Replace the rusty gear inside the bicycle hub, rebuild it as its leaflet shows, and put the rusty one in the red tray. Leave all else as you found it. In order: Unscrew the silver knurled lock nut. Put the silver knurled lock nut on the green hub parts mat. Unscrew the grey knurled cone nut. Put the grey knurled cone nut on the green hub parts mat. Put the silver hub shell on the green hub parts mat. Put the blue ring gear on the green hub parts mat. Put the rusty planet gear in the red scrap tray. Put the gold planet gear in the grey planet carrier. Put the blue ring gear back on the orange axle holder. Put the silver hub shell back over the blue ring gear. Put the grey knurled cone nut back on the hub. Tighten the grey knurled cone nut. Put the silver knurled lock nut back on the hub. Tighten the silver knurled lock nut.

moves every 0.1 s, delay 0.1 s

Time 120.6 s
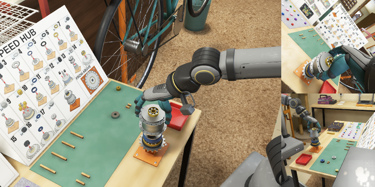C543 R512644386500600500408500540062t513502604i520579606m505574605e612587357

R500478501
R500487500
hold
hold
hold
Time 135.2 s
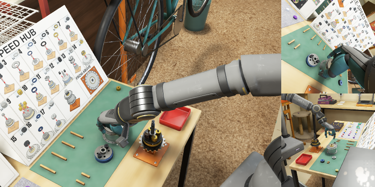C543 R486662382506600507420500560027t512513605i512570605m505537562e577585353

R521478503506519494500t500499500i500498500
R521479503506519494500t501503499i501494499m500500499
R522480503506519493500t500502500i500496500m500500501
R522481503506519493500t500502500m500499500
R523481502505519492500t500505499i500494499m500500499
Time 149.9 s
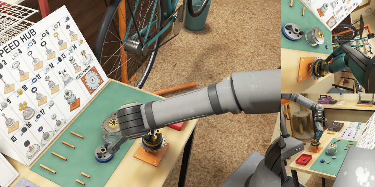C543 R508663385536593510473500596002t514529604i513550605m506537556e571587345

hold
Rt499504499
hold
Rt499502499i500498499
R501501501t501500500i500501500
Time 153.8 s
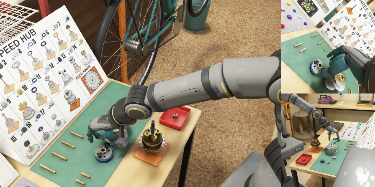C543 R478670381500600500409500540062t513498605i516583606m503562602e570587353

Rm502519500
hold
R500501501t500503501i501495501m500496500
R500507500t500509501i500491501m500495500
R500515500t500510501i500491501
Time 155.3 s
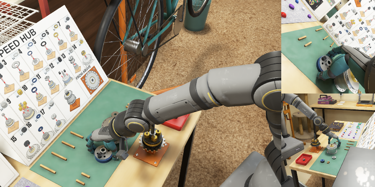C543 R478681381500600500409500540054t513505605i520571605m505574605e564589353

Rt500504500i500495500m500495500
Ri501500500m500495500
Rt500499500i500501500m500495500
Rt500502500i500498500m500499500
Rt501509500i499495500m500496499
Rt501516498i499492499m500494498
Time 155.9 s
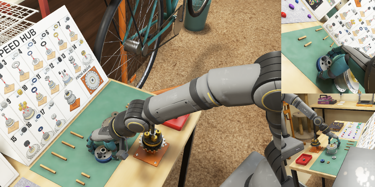C543 R478681381500600500409500540049t513507605i520568605m505568605e564589353

R501497501t501518498i499492499m500493498
R501492501i500491499m500492498
R501484501i500490499m500491498
R501474501
R504464501
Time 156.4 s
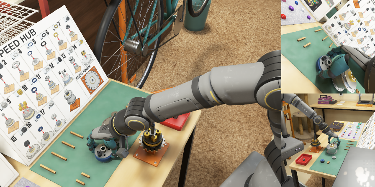C543 R478677381500600500409500540047t513508605i521568605m505568605e566588353

R508454502500501500500
R515448503
R522446504
R530449505500501500500
R537454506500501500500
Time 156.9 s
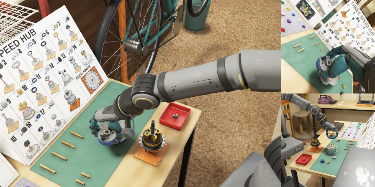C543 R484657382500600500409500541047t513508605i521567605m505568605e581584355

R544461507500502500500
R549469508e559502518
R552479509
R550488508500501499500
R543495507
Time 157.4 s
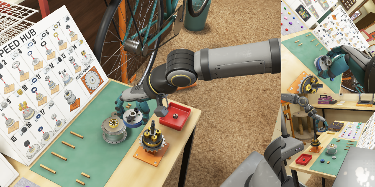C543 R503645385499600500410499543047t513508605i521567605m505568605e604585361

R532499505
R521501504
hold
hold
hold
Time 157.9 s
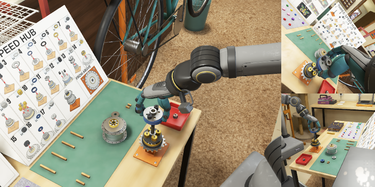C543 R512645386500600501410500544047t513508605i521567605m505568605e613587362

hold
R500503501499500500500
R500508501
R500516501498500500500
R500523501
R500528501
R500529501
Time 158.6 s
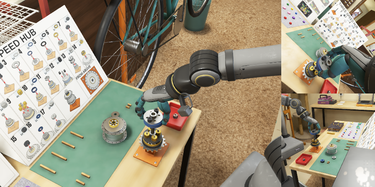C543 R512651386500600499410500544047t513508605i521567605m505568605e612587362

R500525501
R500519501
R500513501
R500509501
R500508500
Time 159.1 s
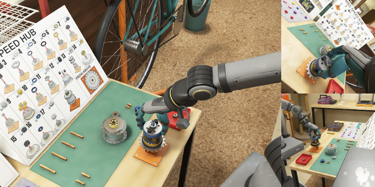C543 R512659386500600499410500544047t513508605i521567605m505568605e609586361

R500507500
R500508500
R500508501
hold
hold
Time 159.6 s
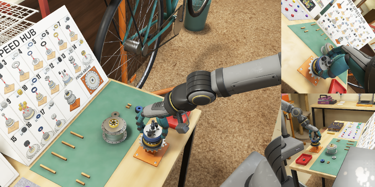C543 R512663386500600499410500543047t513508605i521567605m505568605e607585360

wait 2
R500500501t500509500i499495500m500496500
R500501501t499500500i500499500m500499500
Rt500499500i500501500m500501500
Rt500499500i500502500m500502500
Rt500499500i500503500m500503500
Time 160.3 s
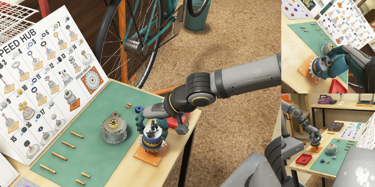C543 R512664386500600499410500544051t513506605i521569605m505569605e607585360

Rt500498500i500503500m500503500
Rt500492500i500509500m500508500
Rt500493500m500508500
Rt500496500i499506500
hold
R500495500t500495500i499506500m500506500
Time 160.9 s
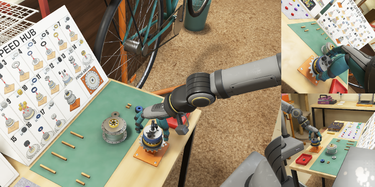C543 R512664386500600499410500544066t513499605i521578606m505578605e606585360

R500487500t500490498i500510499m500511500
R500474500i500509499
R500460501i500505499e518506508
R498453502
R495453504500499500500t500499500m500501500
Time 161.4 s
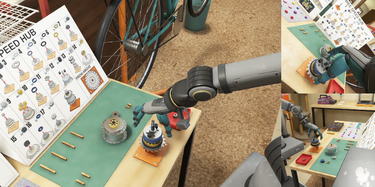C543 R512655386500600499410500543081t513490603i520589604m505589605e611587362

R484464509
R468479516
R454500522500499500500
R447520525500498500500
R449535524501498500500
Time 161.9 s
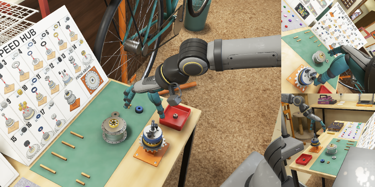C543 R502645391500600498409501542081t512489603i520589604m505590605e598584362

R454543522
R463543520502499501500
R473538516
R484528511
hold
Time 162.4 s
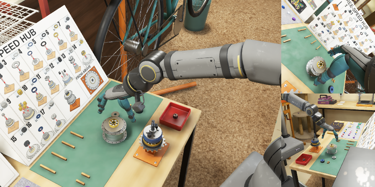C543 R486661399501600500408501540081t512489603i520589604m505590605e573586354

R498507503
hold
hold
hold
R500506501
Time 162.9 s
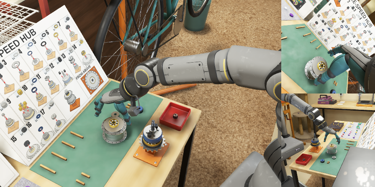C543 R484664400500600500408500540081t512489603i520589604m505590605e571587354

R500514502
R500523502
R500527502
R500524501
R501518501t500508501i500497501m500497500
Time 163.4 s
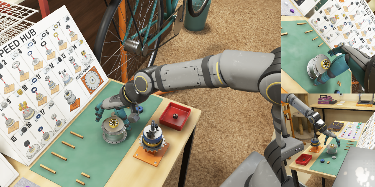C543 R484672400500600500408500540081t512489603i520589604m505590605e568588355

R501510500t500510501i500495501m500495500
R501505500t500509501m500495500
R500502500t500507500i500495500m500495500
Rt500501500i500496500m500495500
Ri500496500m500495500
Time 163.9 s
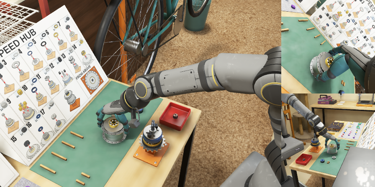C543 R484674400500600500409500540070t513500604i520582605m505583605e567588355

Ri500501500m500495500
Ri500501500m500495500
Rm500495500
Rm500495500
Rm500495500
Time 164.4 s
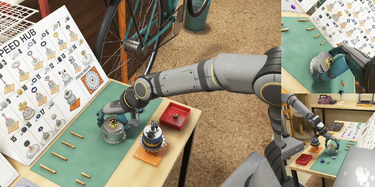C543 R484674400500600500409500540068t513498604i520582605m505575605e566588355

Rt500504501m500499500
Rt500509501i500497501m500498500
Rt501515501i500494501m500496500
Rt501516500i500493501m500493499
R500497501
R500492501m500492499
R501482501i499493501
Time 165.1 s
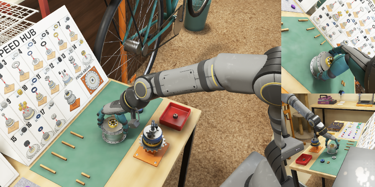C543 R484674400500600500408500540062t513503604i520580606m505575605e567588355

R503470499
R507457497
R513447494
R520443491
R527443488
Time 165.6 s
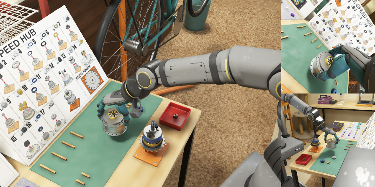C543 R487660398500600500408500540062t513502604i520580606m505574605e578585355

R533447485
R540453483
R545462481
R547474479
R543486480
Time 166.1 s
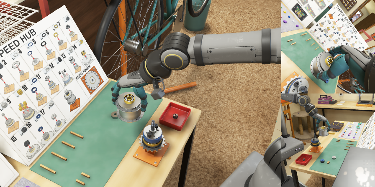C543 R501641391499600500408500540062t513502604i520580606m505574605e604585364

R534496484e539512507
R522501490
R512502495
Rt499513500
hold
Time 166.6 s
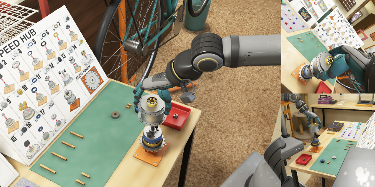C543 R512639386500600500409500540062t513502604i520580606m505574605e615589366

hold
hold
R500505501499500501500
R501511501498500502500
R501521501496500503500
